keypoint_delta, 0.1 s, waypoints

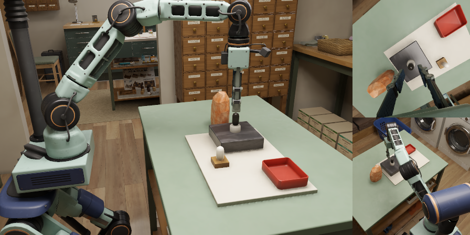R 184 343 950, 0 100 0, -13 0 -99, 45. Base. Camera 499, -1 38 93, 100 3 0

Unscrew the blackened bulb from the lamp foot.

R501507500497501500499501500 B500500500
